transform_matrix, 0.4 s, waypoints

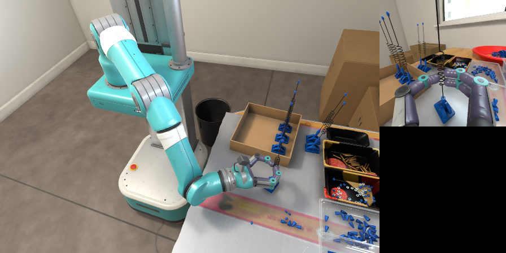R 234 557 101, -55 83 0, 83 55 0, 6, tips 0 -12 108, 10 8 109, -10 8 110. Camera 633 515 659, -62 -31 -72, -35 93 -10
matrix: 0.002 0.833 -0.553 0.234 -0.001 0.553 0.833 0.557 1.000 -0.001 0.002 0.101; gripper: 0.006; thumb: 0.000 -0.012 0.108; index: 0.010 0.008 0.109; middle: -0.010 0.008 0.110

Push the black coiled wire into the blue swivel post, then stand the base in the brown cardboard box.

matrix: 0.002 0.833 -0.553 0.224 -0.002 0.553 0.833 0.543 1.000 -0.001 0.003 0.143; gripper: 0.000; thumb: 0.000 0.001 0.099; index: 0.010 -0.005 0.100; middle: -0.010 -0.003 0.104
